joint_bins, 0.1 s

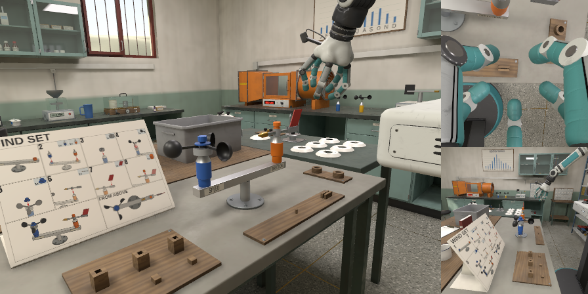R joints 19 -7 137 2 22 114, 486 -139 347, 45 -14 -88, -65 -73 -21, 60, tips 0 -38 146, 36 -12 146, 22 30 147, -23 31 146, -36 -11 146. Torso joints 796. Base. Camera -9 616 380, 77 -60 -22, -62 -79 -3

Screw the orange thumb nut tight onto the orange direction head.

done
